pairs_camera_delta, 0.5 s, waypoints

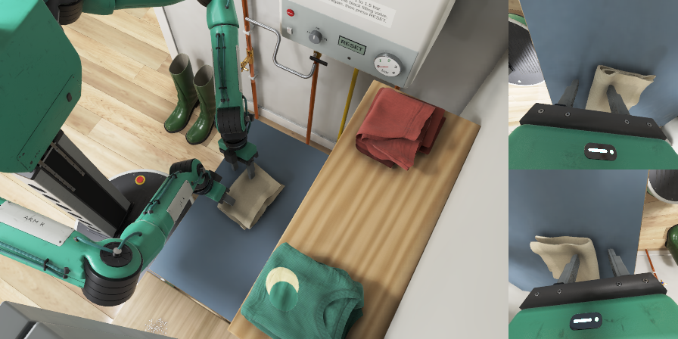R -93 82 1304, 38 34 86, -79 -37 50, 56. L -34 3 1336, 14 66 74, 78 38 -49, 56. Base. Camera 2142, -6 -40 -91

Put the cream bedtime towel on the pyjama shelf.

R: position x=+5 y=+3 z=-1 rotation rx=-1.9 ry=+2.4 rz=-1.0 grip=-16 | L: position x=+5 y=+3 z=+1 rotation rx=-2.1 ry=+2.8 rz=-1.1 grip=-16 | base forward=+0 left=+0 turn_left=+0.0
